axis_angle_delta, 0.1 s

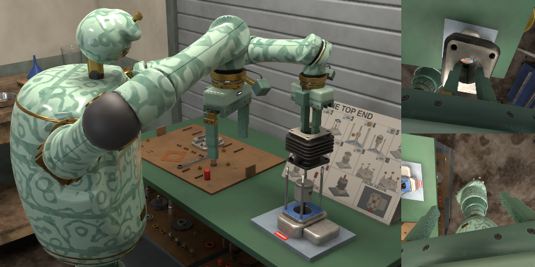R 402 -232 416, 0 0 -100, -44 -90 0, 110. L 596 111 310, 0 0 -100, 64 -76 0, 27. Base. Camera 470 -1203 833, -12 92 -38, 99 12 -3

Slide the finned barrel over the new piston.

right position: -0.2 0.1 0.1; rotation: 0.40 -0.91 0.15 0.1
left position: 0.0 -0.5 0.6; rotation: 0.22 -0.36 0.91 0.8; gripper: 3.8
base: 0.0 0.0 0.0
